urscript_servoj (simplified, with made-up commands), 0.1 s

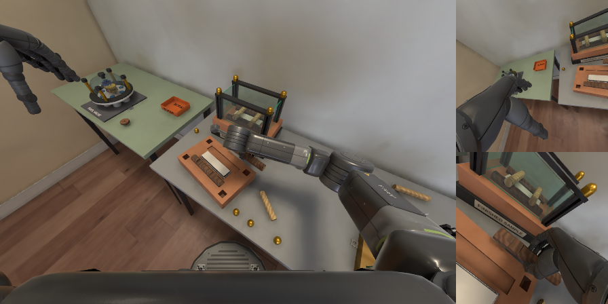R joints 59 19 -77 97 25 -106 103, 482 -75 109, -1 0 -100, 80 -59 0, 25, tips 16 26 124, 20 67 125, 4 66 125, -13 63 122, -27 64 109. L joints 87 73 -38 116 85 -106 37, 372 359 472, 0 0 -100, -100 0 0, 96, tips 15 12 123, 21 -106 124, 4 -106 125, -13 -107 122, -28 -104 102. Torso joints 364. Base. Head 0 51. Camera 70 2 650, 62 0 -79, 0 -100 0
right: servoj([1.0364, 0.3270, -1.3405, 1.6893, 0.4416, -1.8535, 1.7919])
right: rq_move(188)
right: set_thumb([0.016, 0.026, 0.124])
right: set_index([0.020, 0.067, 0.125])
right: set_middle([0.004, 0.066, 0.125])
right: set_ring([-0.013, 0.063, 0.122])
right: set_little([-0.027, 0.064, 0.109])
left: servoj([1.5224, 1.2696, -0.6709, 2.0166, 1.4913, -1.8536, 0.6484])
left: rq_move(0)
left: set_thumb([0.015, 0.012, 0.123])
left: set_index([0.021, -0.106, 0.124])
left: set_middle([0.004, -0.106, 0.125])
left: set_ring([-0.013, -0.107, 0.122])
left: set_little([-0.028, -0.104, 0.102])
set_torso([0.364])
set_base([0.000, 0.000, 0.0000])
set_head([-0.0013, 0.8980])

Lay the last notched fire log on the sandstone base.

right: servoj([1.0645, 0.1322, -1.3521, 1.4927, 0.4295, -1.8682, 1.8288])
right: rq_move(227)
right: set_thumb([0.014, 0.046, 0.119])
right: set_index([0.021, 0.057, 0.122])
right: set_middle([0.004, 0.061, 0.123])
right: set_ring([-0.012, 0.060, 0.121])
right: set_little([-0.027, 0.064, 0.110])
left: servoj([1.5228, 1.2689, -0.6707, 2.0184, 1.4922, -1.8542, 0.6511])
set_base([0.000, 0.000, 0.0001])
set_head([0.0004, 0.8975])
